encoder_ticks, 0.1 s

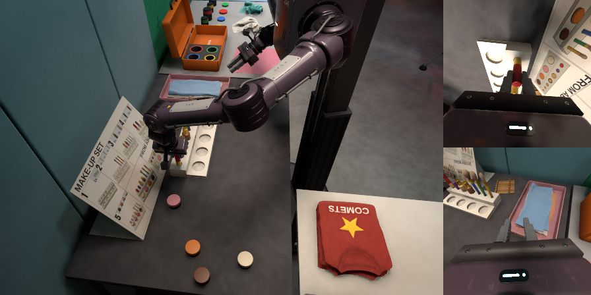R joints 28 85 -131 136 71 -13 -140, 258 -269 170, 81 14 -57, 17 -99 -1, 26. L joints 77 34 -104 69 -58 18 22, 530 155 106, -10 -36 -93, 97 -26 0, 19. Torso joints 834. Base. Camera 442 918 963, -7 -67 -74, -99 14 -3
2365,3017,559,3593,2860,1900,451,26,2924,2440,862,2836,1386,2251,2296,19,834,0,0,2048

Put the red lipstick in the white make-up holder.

2366,3017,559,3593,2859,1900,451,26,2919,2436,861,2829,1389,2251,2293,17,834,0,0,2048
